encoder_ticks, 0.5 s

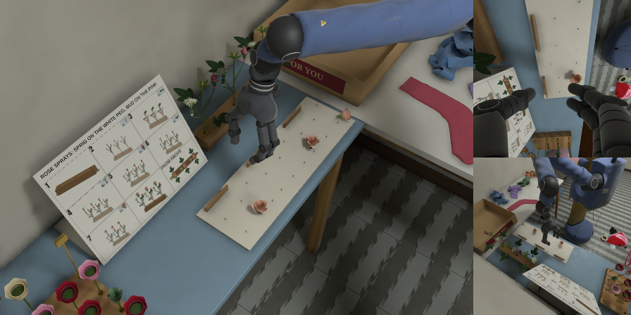R joints 31 127 -39 104 -65 37 -21, 417 -827 182, 22 12 -97, -40 92 2, 58, tips 0 -42 177, 15 39 178, -15 39 178. Torso joints 472. Base. Camera 730 -60 1183, -22 -58 -78, -94 35 0
2405,3493,1606,3229,1304,2464,1813,58,0,-42,177,15,39,178,-15,39,178,472,0,0,2048

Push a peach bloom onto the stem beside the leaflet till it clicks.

2521,3487,1524,3337,1349,2384,1962,58,0,-41,177,15,39,178,-15,40,178,472,0,0,2048
